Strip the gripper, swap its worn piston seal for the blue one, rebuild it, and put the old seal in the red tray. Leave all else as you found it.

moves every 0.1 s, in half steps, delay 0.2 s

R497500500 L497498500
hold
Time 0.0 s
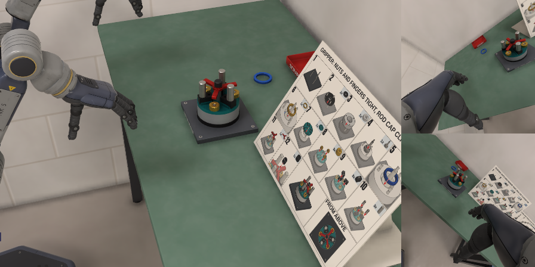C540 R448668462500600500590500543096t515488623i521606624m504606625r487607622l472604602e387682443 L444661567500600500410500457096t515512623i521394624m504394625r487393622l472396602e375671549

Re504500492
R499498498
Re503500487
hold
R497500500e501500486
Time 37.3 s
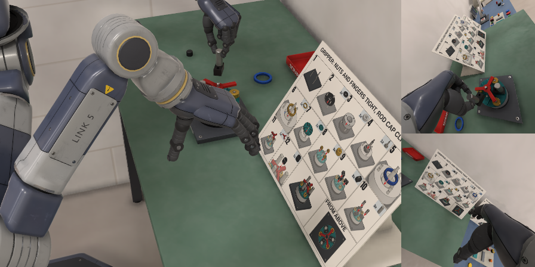C540 R503635406500600500596500528096t515488623i521606624m504606625r487607622l472604602e436635358 L510672540502600499427502568006t515469624i516441626m507455563r490458556l478458551e421627593

L455546578500472500500e425526513
L457546577500472500500e427524509
L457546577500470500500e430522503
L457546577500470500500e432524499
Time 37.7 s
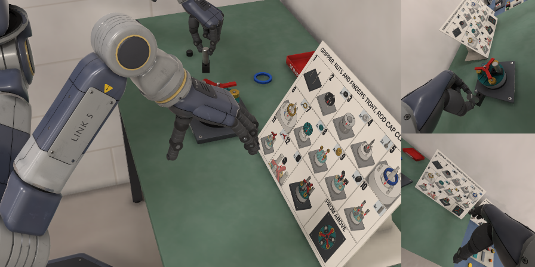C540 R503634406500600500596500528096t515488623i521606624m504606625r487607622l472604602e436635358 L502680555502600499415503553006t515469624i516441626m507455563r490457556l478458551e406631596

L457546577500472500500e438522494
L459546573500474500500e444520492
L467544558500478500500
L476540537501484502500
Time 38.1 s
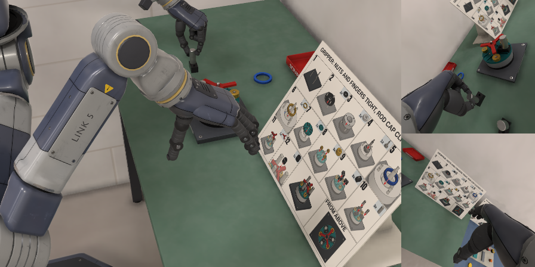C540 R503634406500600500596500528096t515488623i521606624m504606625r487607622l472604602e436635358 L491692574503600499405503530006t515469624i516441626m507455563r490457556l478458551e390637596

L488530517501492502500
L497518505
L499512498
L499508498t501490497i501510497
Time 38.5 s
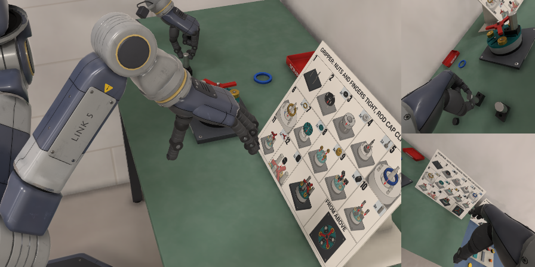C540 R503634406500600500596500528096t515488623i521606624m504606625r487607622l472604602e436635358 L487700581502600499402502520006t515469624i516441626m507455563r490457556l478458551e384641594

L497504500t500497499i500503499
Lt500501500i500499500
Lt500502500i500498500
Lt500503500i500497500
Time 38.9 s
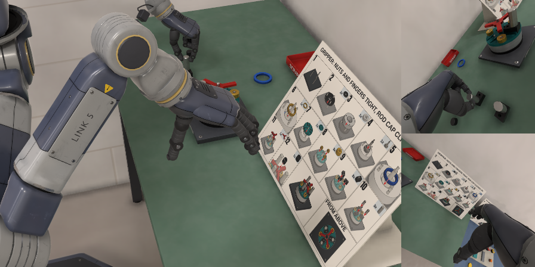C540 R503634406500600500596500528096t515488623i521606624m504606625r487607622l472604602e436635358 L487702581502600499402502520007t515469624i516440626m507455563r490457556l478458551e384642593

Lt500504500i499496500
Lt500505500i499493500m500500502r500500503l501502502
Lt500502500m500501507r500501504l501502503
Lm500501505r500502507l501502506
Lr500501504
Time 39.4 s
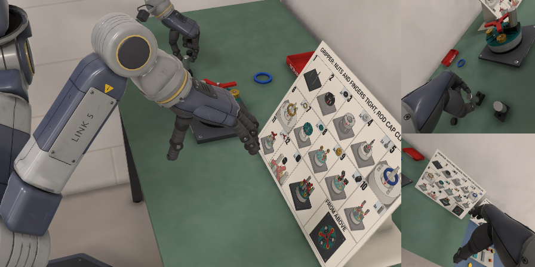C540 R503634406500600500596500528096t515488623i521606624m504606625r487607622l472604602e436635358 L487702581502600500402502521013t515474624i515435626m507455563r490457556l478459552e384642593

Li500501499m499501504r500500504
Lr500500502l500500502
Li500501500l500500502
Lm500500502r500500502
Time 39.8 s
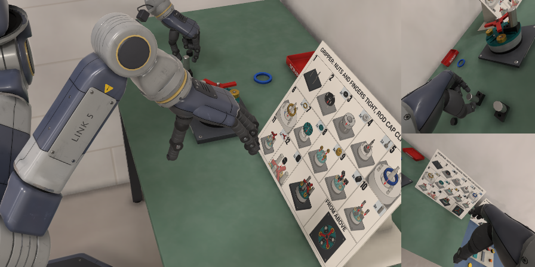C540 R503634406500600500596500528096t515488623i521606624m504606625r487607622l472604602e436635358 L487702581502600500402502521015t515474624i515432626m507457569r490459563l479461557e384642593

Lm500499502r500500502
L498496501l500500501
L498488501r500501501
L499478498m500499501
L499472498
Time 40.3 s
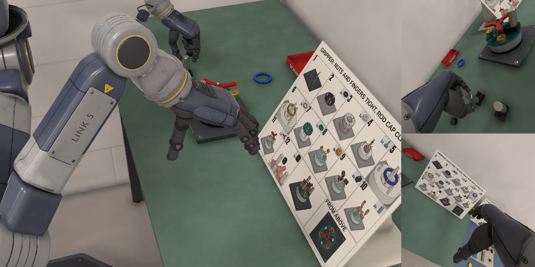C540 R503634406500600500596500528096t515488623i521606624m504606625r487607622l472604602e436635358 L487702581502600500402502521015t515474624i515432626m506457573r490459566l479461559e384642593

L499468496499498498500i500499500
L503464472499488498500e504484507
L507462445500480500500
L512466420501472502500
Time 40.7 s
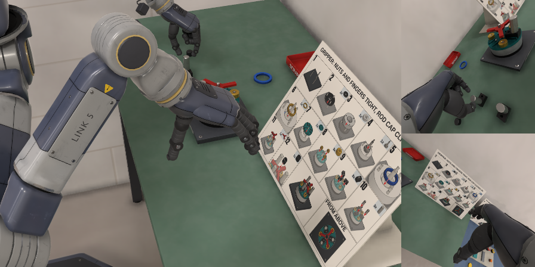C540 R503634406500600500596500528096t515488623i521606624m504606625r487607622l472604602e436635358 L488696581503600499402503520015t515474624i515432626m506456574r490460566l479461560e384640594

L516470406500466500500
L520472401500462500500
L518472402500460500500
L518472402500462500500e595528471
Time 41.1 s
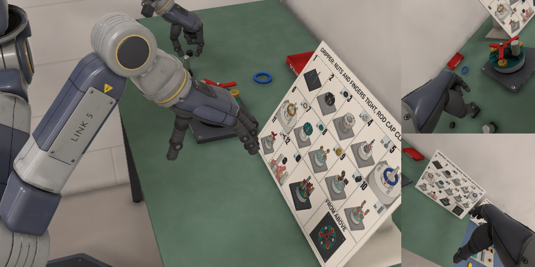C540 R503634406500600500596500528096t515488623i521606624m504606625r487607622l472604602e436635358 L490689565502600500400502500016t515474624i515431626m506456574r490460566l479461560e389640594

L518472402500462500500e607520464
L518474402500462500500e617514450
L516476404500464500500e617508440
L513484422500470500500e597502441
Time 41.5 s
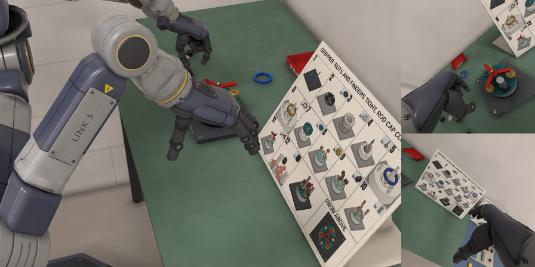C540 R503634406500600500596500528096t515488623i521606624m504606625r487607622l472604602e436635358 L495683544502600501404502471016t515474624i515431626m506456574r490460566l479461560e410647588

L508492444500476500500e569500451
L503498469500486500500
L498500488
hold
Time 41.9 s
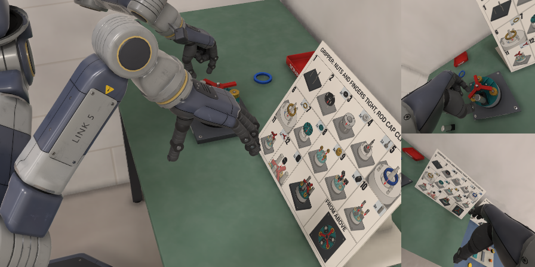C540 R503635406500600500596500528096t515488623i521606624m504606625r487607622l472604602e436635358 L498679528502600501413503452016t515474624i515431626m506456574r490460566l479461560e430648576

L497500500
hold
hold
L498498501
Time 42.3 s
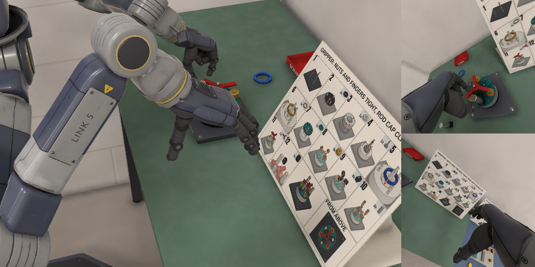C540 R503634406500600500596500528096t515488623i521606624m504606625r487607622l472604602e436635358 L499679525502600501415503448016t515474624i515431626m506456574r490460566l479461560e432648574

hold
hold
hold
L497510503
L498520504
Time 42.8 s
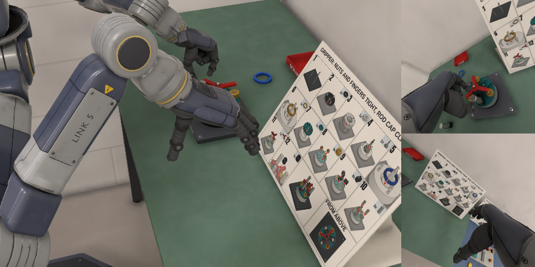C540 R503635406500600500596500528096t515488623i521606624m504606625r487607622l472604602e436635358 L499679525502600501414503448016t515474624i515431626m506456574r490460566l479461560e432648574

L498524504
L497520503
L496516501
L498510501
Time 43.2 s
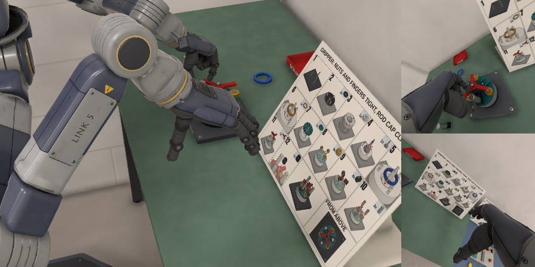C540 R503635406500600500596500528096t515488623i521606624m504606625r487607622l472604602e436635358 L499683525502600501414503448016t515474624i515431626m506456574r490460566l479461560e431650574

L498504501
hold
Lt500496500i500506500
hold
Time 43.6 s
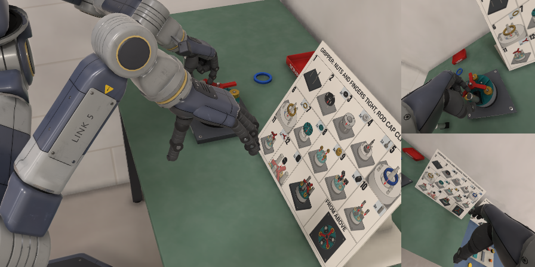C540 R503635406500600500596500528096t515488623i521606624m504606625r487607622l472604602e436635358 L499685525502600501414503448016t515474624i515431626m506456574r490460566l479461560e430651574

Lt500496500i500507499
Lt500496500i501507499
Li501506500
Lt500496500i500499500
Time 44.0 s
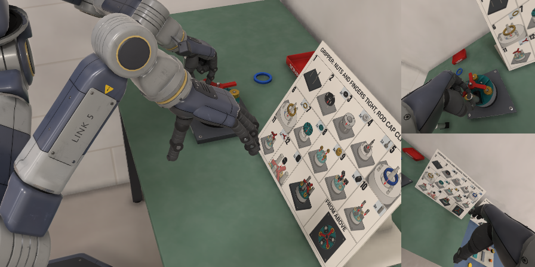C540 R503635406500600500596500528096t515488623i521606624m504606625r487607622l472604602e436635358 L499685525502600501414503448009t515470624i515437625m506456574r490460566l479461560e430651574

Lt500498499i500502499
Lt501493498i501508497m500500498r500500498l500500498
Lt501489497i502513496m500500497r500500497l501500497
Lt501489497m500500497
Lt501488496i502512496m500500497r500500497l501499497
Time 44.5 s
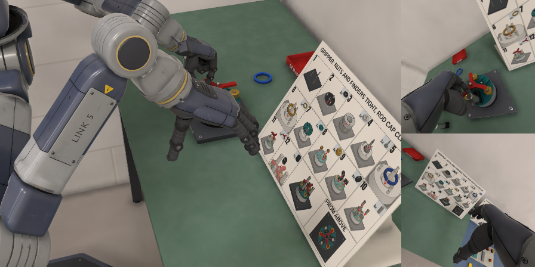C540 R503635406500600500596500528096t515488623i521606624m504606625r487607622l472604602e436635358 L499685525502600501414503448006t515468624i515439625m506456574r490460566l479461559e430651574

Lm500500497r500500497
Lm500500497l500500498
Lt501488497i502512496m500500497r500500497l500500498
hold
Lm500500497r500500497l500499498
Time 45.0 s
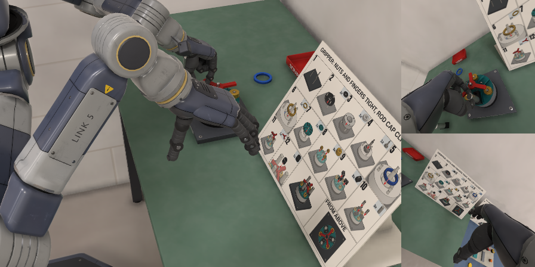C540 R503635406500600500596500528096t515488623i521606624m504606625r487607622l472604602e436635358 L499685525502600501414503448005t515468624i516440625m506456569r491460561l479460555e430651574

L497484500
L498470501
L497458503m500500497r499499499l500499498e517478504
L496450501
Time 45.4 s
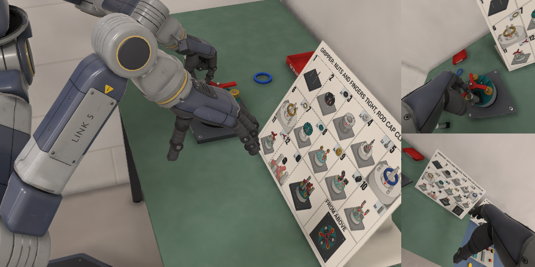C540 R503635406500600500596500528096t515488623i521606624m504606625r487607622l472604602e436635358 L499683525502600501415503448005t515468624i516440625m506456566r491460558l479459553e430651574

L498448501
L503454503m500499499r500499499
L520466512500508500500
L543480524500518500500
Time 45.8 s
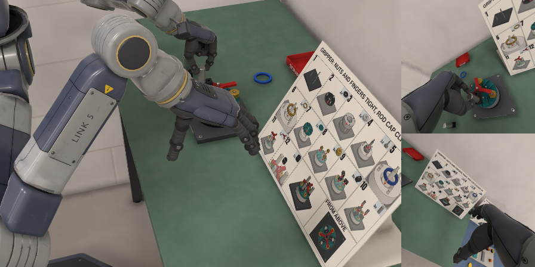C540 R503635406500600500596500528096t515488623i521606624m504606625r487607622l472604602e436635358 L499673525502600501414503448005t515468624i516440625m507456563r490459557l478459551e433646574

L563494536500526500500r500498499e492478525
L574508540499532498500e492478522
L578516542500534497500
L574526540500532497500
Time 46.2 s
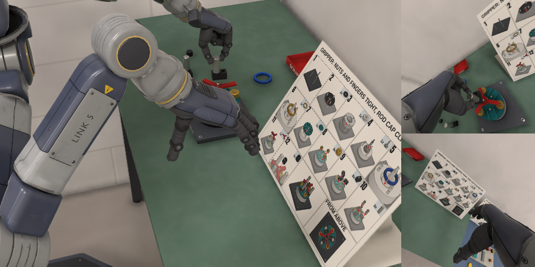C540 R503635406500600500596500528096t515488623i521606624m504606625r487607622l472604602e436635358 L508670530502600501409502459006t515468624i516440625m507455563r490458556l478459551e434642577

L565546535500528497500
L553568529499522498500
L544580526499518498500e500518487
L539582522500516497500e504514486
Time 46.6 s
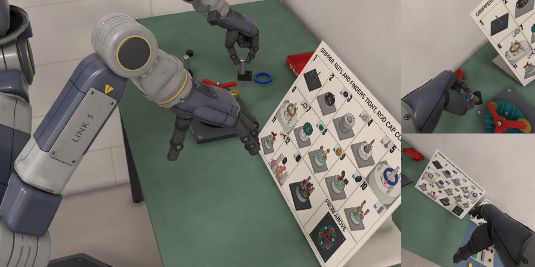C540 R503635406500600500596500528096t515488623i521606624m504606625r487607622l472604602e436635358 L526679539502600501401502484006t515468624i516440625m507455563r490457556l478459551e434641578

L528574516500512497500
L519560510500508497500
L507540505
L498524501500502500500
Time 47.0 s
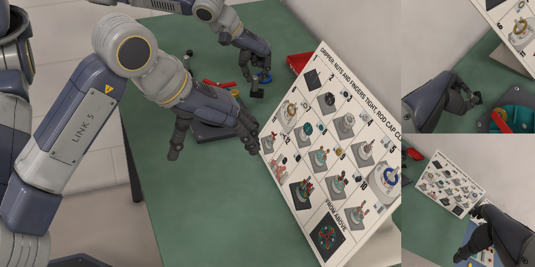C540 R503635406500600500596500528096t515488623i521606624m504606625r487607622l472604602e436635358 L534696543502600500400502494006t515468624i516440625m507455563r490457556l478459551e434644575

L496514501
L497510500t501491497i501509497
Lt500497499i500503499
Lt500501500i500499500
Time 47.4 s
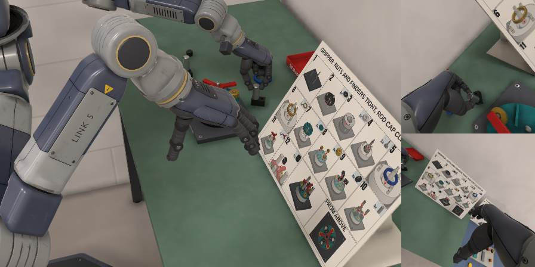C540 R503635406500600500596500528096t515488623i521606624m504606625r487607622l472604602e436635358 L535701543502600500400502496006t515468624i516440625m507455563r490457556l478459551e434646574

Lt500502500i500498500
Lt500503500i500497500
Lt500504500i500496500
Li500495500m500502504r500502504l500500503
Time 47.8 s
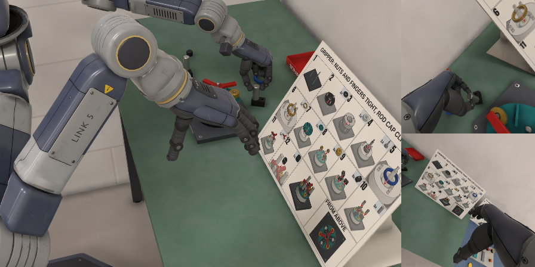C540 R503635406500600500596500528096t515488623i521606624m504606625r487607622l472604602e436635358 L535701543502600500400502496008t515469624i516438625m507455563r490457556l478459551e434647573

Lt500503500m500501504r500501504l500501503
Li499498500m500501508r500502507l501502506
Lm500501507l500501504
Lm500500506r500500504l500500503
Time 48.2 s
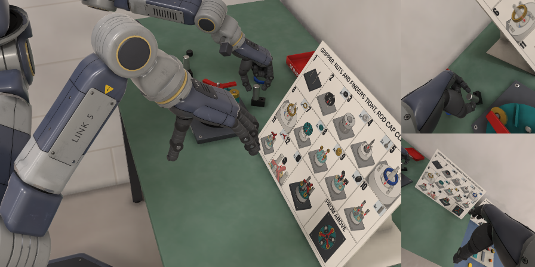C540 R503635406500600500596500528096t515488623i521606624m504606625r487607622l472604602e436635358 L535701543502600500400502495013t515473624i516433625m507456566r490458559l478459553e434647573

Lm500501503r500500502l500500502
Lm500500502r500500502
hold
Ll500500501
Lr500501501
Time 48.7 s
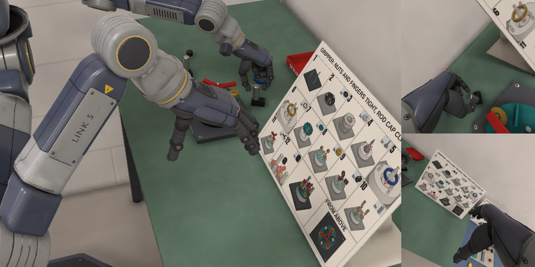C540 R503635406500600500596500528096t515488623i521606624m504606625r487607622l472604602e436635358 L535701543502600500400502495014t514474624i515433625m507457573r490459565l478460558e434647573

L497488500
L497478500l501501501
L498470501
L496468501t500504500i500495500
L489464496500498500500t500513500i500487500e499486511
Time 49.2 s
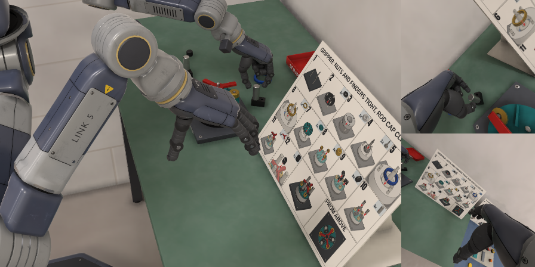C540 R503635406500600500596500528096t515488623i521606624m504606625r487607622l472604602e436635358 L535699543502600500400502495014t514474624i515433625m507457574r490460566l478460559e434646574

L481458490500494500500t500521500i500479500e497486513
L473460486500492500500t501519500i500481500e496490511
L469464484500492500500
L466466481500490500500i500496500
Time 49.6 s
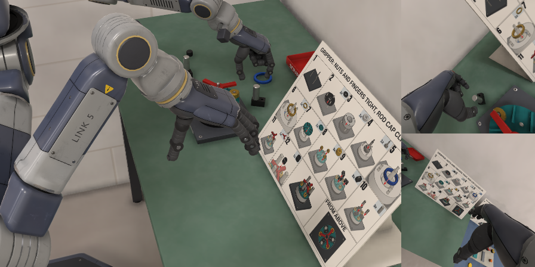C540 R503635406500600500596500528096t515488623i521606624m504606625r487607622l472604602e436635358 L532690542503600500400503493037t514489624i515417626m507457574r490460566l479461560e434644576

L465468480498490501500t500502500
L461476478498488501500
L460482476500488500500
L457490476501488502500
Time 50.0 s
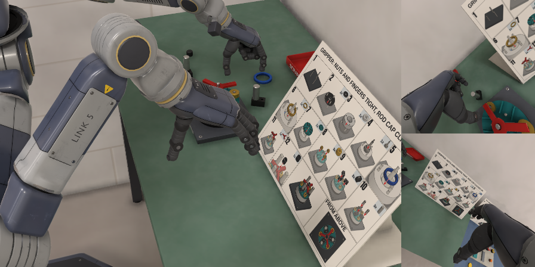C540 R503635406500600500596500528096t515488623i521606624m504606625r487607622l472604602e436635358 L525683537503600500401503485049t515497624i515409626m507457574r490460566l479461560e433643578

L457498476500488503500e497506497
L463506476500488503500e499508496
L469514481498490501500e496512493
L479512487500494500500
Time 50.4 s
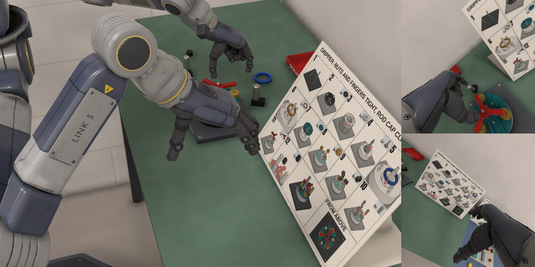C540 R503634406500600500596500528096t515488623i521606624m504606625r487607622l472604602e436635358 L516682532502600500403502476050t515498624i515409626m507457574r490460566l479461560e431645577

L489504496
L494502499
hold
hold
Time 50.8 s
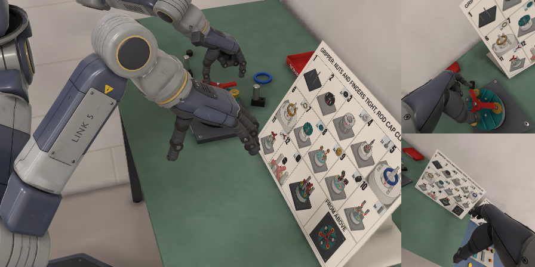C540 R503635406500600500596500528096t515488623i521606624m504606625r487607622l472604602e436635358 L513684529502600501404502472050t515498624i515409626m507457574r490460566l479461560e430647576

hold
L496512501498496501500
L496526501498494501500
L496526501
L498518501
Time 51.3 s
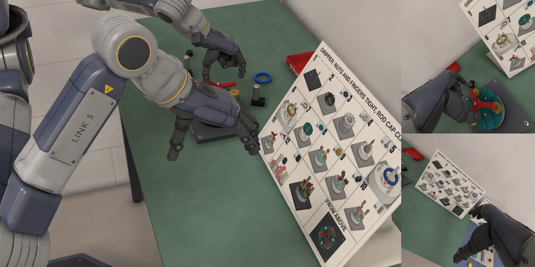C540 R503635406500600500596500528096t515488623i521606624m504606625r487607622l472604602e436635358 L513685529502600500404502471050t515498624i515409626m507457574r490460566l479461560e430648576

hold
hold
hold
Lt500495500i500504500
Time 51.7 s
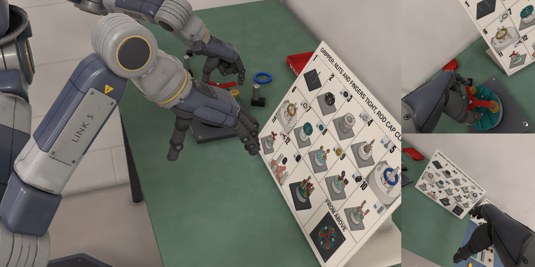C540 R503635406500600500596500528096t515488623i521606624m504606625r487607622l472604602e436635358 L513690529501600500405501469050t515498624i515409626m507457574r490460566l479461560e429650575

hold
Lt500495500i500504500
Lt500495500i500504500
Lt500495500i500504500
Li500504500
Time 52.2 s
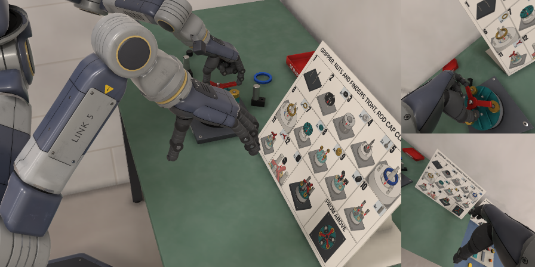C540 R503635406500600500596500528096t515488623i521606624m504606625r487607622l472604602e436635358 L513690529501600500405501469043t515493624i515413626m507457574r490460566l479461560e429650575

Lt500496500i500499500
Lt500498500i500503500
Lt500494500i501507500m500500498r500499498l500500498
Li501509500m500500497r500500497
Lt501493500m500500497l501500497
Lm500500497r500500497l501500497
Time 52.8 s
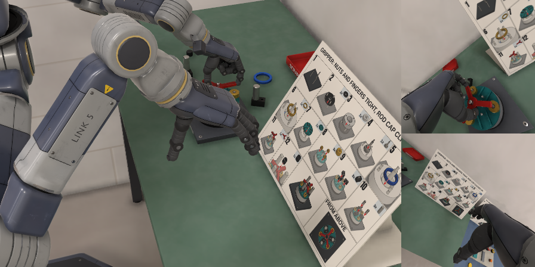C540 R503635406500600500596500528096t515488623i521606624m504606625r487607622l472604602e436635358 L513690529501600500405501469038t515489624i515416626m507457573r490460565l479461559e429650575

L496500501m500500497r500500497
Lm500500497r500500497l500500498
Lm500500497r500500497l500500498
hold
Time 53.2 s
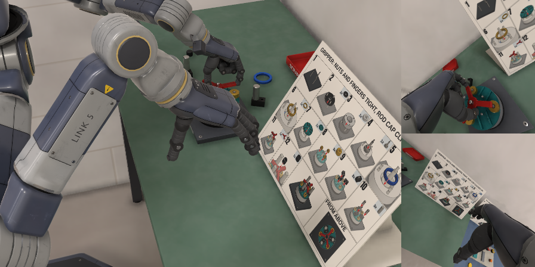C540 R503635406500600500596500528096t515488623i521606624m504606625r487607622l472604602e436635358 L513690530501600500405501469037t515489625i515417626m507457569r491460561l479461556e429650575

L498492501m500499498r499499498l500499498
L498478501
L498468501
L497464500t500493499m500499499r500499499l500499499
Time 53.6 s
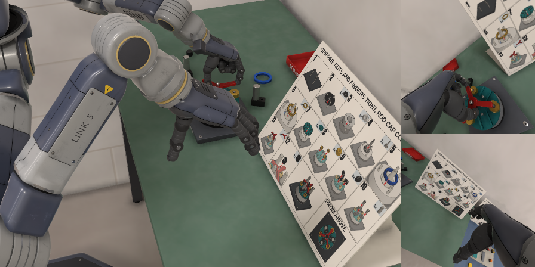C540 R503635406500600500596500528096t515488623i521606624m504606625r487607622l472604602e436635358 L513689530501600500405501469038t516489625i515417626m507456566r490460559l479460553e429650575

L492470519500502500500e497484515
L485484551500506500500e470488533
L480500579500510500500m500500499r500498499e441500541
L475514596500512500500e425506541
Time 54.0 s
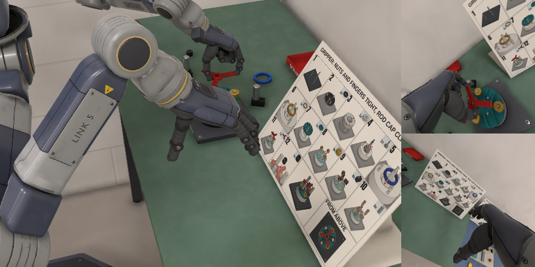C540 R503635406500600500596500528096t515488623i521606624m504606625r487607622l472604602e436635358 L512682532501600500404501470038t516489624i515417626m507455565r490459558l478459552e430647577

L472522601500512500500e420504538
L472524601500514500500e422502531
L473524600500514500500e425500525
L473522600499512498500e433496519
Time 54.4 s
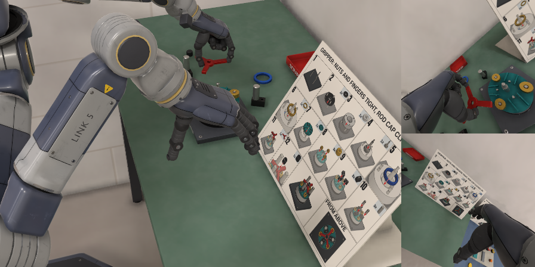C540 R503634406500600500596500528096t515488623i521606624m504606625r487607622l472604602e436635358 L507685550501600500403501478038t516489624i515417626m507455564r490457557l478459552e414648585

L475522601500512500500e440492516
L473524603500514500500e449488514
L472526601500514500500e458488512
L475524601500512500500e468490508
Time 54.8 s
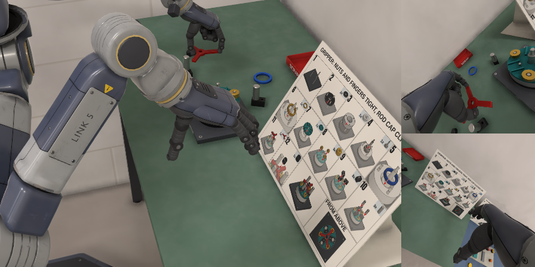C540 R503634406500600500596500528096t515488623i521606624m504606625r487607622l472604602e436635358 L501691575501600500401501489038t515489624i515417626m507455564r490457557l478459552e399647590

L475528598500512500500e478494505
L475538593502512499500e487502500
L478546580502510499500e496508495
L483548558500508500500
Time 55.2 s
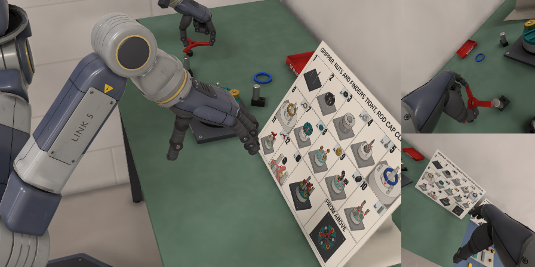C540 R503634406500600500596500528096t515488623i521606624m504606625r487607622l472604602e436635358 L495698597501600499400501499038t515489624i515417626m507455564r490457557l478459552e392645592

L490540535502506499500
L496528514
L497518503
L499510498
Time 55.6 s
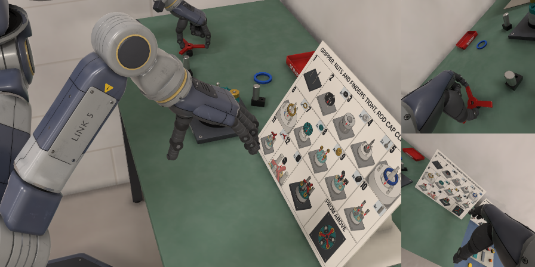C540 R503634407500600500596500528096t515488623i521606624m504606625r487607622l472604602e436635358 L492707608502600500400502504038t515489624i515417626m507455564r490457557l478459552e392647590

L499506498500500500500t500497500i500504500
Lt499500500i500501500
Lt500502500i500498500
L497498500t500503500i500497500
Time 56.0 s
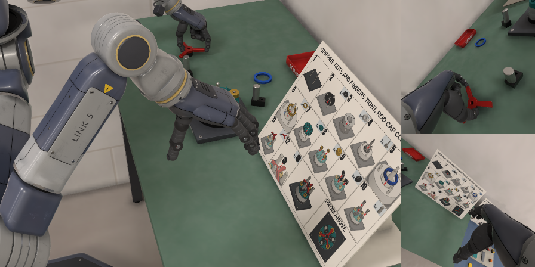C540 R503634406500600500596500528096t515488623i521606624m504606625r487607622l472604602e436635358 L492710608502600500400502504038t515489624i515416626m507455564r490457557l478459552e392649589

Lt500504500i500496500
Lt500506500i500495500m500501502r500501502l500500502
Li500497500m500501505r500502503
Lt500503500m500500506r500501503l500501505
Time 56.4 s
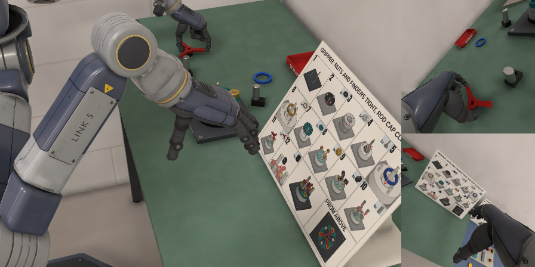C540 R503634406500600500596500528096t515488623i521606624m504606625r487607622l472604602e436635358 L492710608502600500400502504044t515493624i515413626m507455564r490457557l478459552e392649589

Lm500500506r500503504l500501503
Lm499500505r500502504l500500503
Ll500500502
Lm500500502r500500502
